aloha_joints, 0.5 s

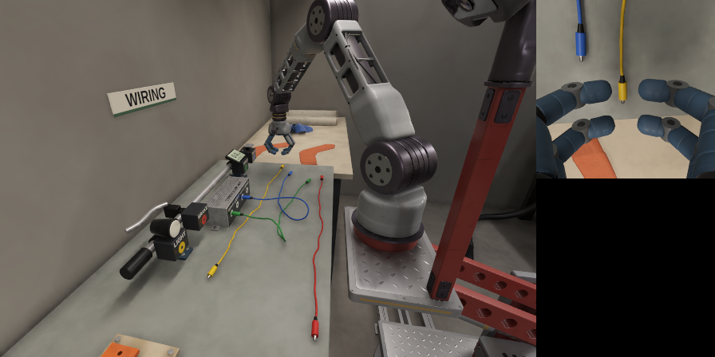R joints 50 35 97 0 48 -47, 660 -446 79, 0 1 -100, 100 -7 0, 21, tips 18 -19 131, 18 19 131, -18 18 131, -18 -18 131. Torso joints 387. Base. Camera 452 629 469, 22 -88 -42, -97 -22 -3
[0.881, 0.609, 1.696, 0.008, 0.846, -0.820, 0.17, 0.018, -0.019, 0.131, 0.018, 0.019, 0.131, -0.018, 0.018, 0.131, -0.018, -0.018, 0.131, 0.387, 0.000, 0.000, 0.000]

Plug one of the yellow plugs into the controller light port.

[0.885, 0.706, 1.733, 0.010, 0.712, -0.806, 0.17, 0.018, -0.019, 0.131, 0.018, 0.019, 0.131, -0.018, 0.019, 0.131, -0.018, -0.019, 0.131, 0.387, 0.000, 0.000, 0.000]
